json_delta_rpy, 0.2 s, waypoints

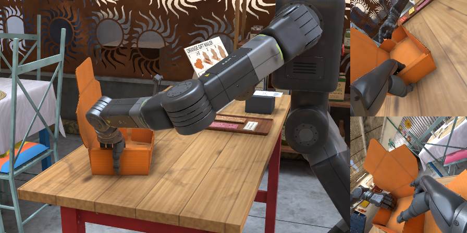R 553 -30 93, -29 95 -11, 96 29 0, 66, tips 15 -8 124, 15 102 125, 6 44 74, -10 40 66, -22 39 59. L 485 216 23, 0 0 -100, -26 97 0, 15, tips 15 -34 124, 21 -65 125, 4 -63 124, -12 -65 121, -27 -66 110. Base. Camera -70 1402 574, 29 -91 -29, -95 -31 0

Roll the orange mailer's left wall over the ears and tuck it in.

{"right": {"position": {"x": 2.1, "y": 3.7, "z": -8.4}, "rotation": {"roll": -0.1, "pitch": 0.0, "yaw": 0.0}, "index": {"index_x": 0.0, "index_y": 0.0, "index_z": 0.1}, "middle": {"middle_x": 0.0, "middle_y": 0.0, "middle_z": 0.1}, "ring": {"ring_x": 0.0, "ring_y": 0.0, "ring_z": 0.2}, "little": {"little_x": 0.8, "little_y": 0.8, "little_z": -0.5}}, "left": {"position": {"x": 0.1, "y": 0.1, "z": 0.0}, "grip": 0.13, "thumb": {"thumb_x": 0.1, "thumb_y": -1.3, "thumb_z": -0.3}, "index": {"index_x": 0.0, "index_y": 0.2, "index_z": -0.1}, "middle": {"middle_x": 1.0, "middle_y": 1.0, "middle_z": -1.0}, "ring": {"ring_x": 0.0, "ring_y": -0.1, "ring_z": 0.0}, "little": {"little_x": 0.0, "little_y": -0.1, "little_z": 0.0}}}
